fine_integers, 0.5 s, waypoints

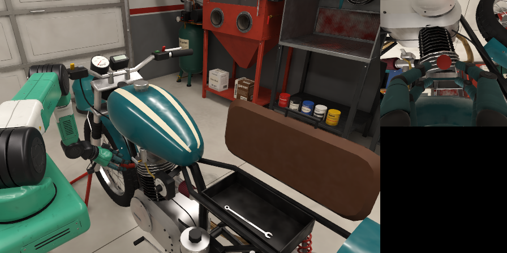R 486 408 732, 77 0 -64, 0 100 0, 46, tips 18 -31 147, 18 31 146, -18 31 146, -18 -31 146. Camera 29 -584 1491, 57 66 -48, 76 -65 0
48571,40840,73218,30,22704,-35,4623,1842,-3123,14679,1842,3101,14615,-1842,3100,14615,-1842,-3103,14613

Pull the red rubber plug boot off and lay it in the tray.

49960,40976,72068,12,22697,0,4661,1842,-3191,14596,1842,3132,14620,-1842,3131,14620,-1842,-3134,14619
